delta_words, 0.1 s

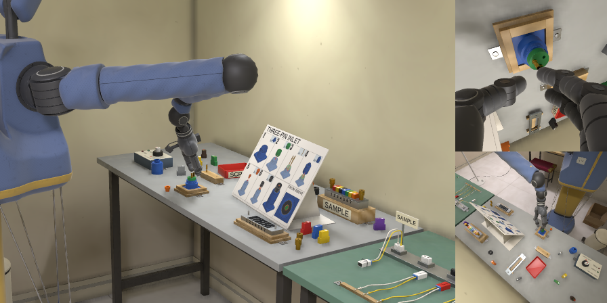R -111 757 2677, 21 86 46, -34 -38 86, 18, tips 0 -18 176, 15 17 178, -15 30 178. Camera 859, 0 25 97, 100 -1 0

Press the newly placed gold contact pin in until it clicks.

R right 3 down 10 near 1 ccw 2 open 1t500500500i500500500m500500500
